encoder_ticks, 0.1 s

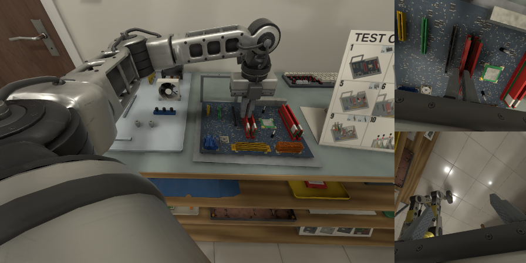R joints 151 -11 116 95 31 82 115, 334 -439 272, 0 0 -100, 0 -100 0, 110. L joints 83 50 -77 96 -94 96 88, 478 243 59, 3 -3 -100, 69 -73 4, 7. Torso joints 355. Base. Head 46 45. Camera 96 59 371, 49 51 -70, 72 -69 0
3761,1921,3362,3128,2405,2986,3356,110,2993,2614,1173,3136,982,3137,3054,7,355,0,0,2048,2575,2556

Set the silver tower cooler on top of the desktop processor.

3761,1921,3362,3128,2405,2985,3356,110,3002,2613,1178,3134,988,3148,3054,9,355,0,0,2048,2574,2556
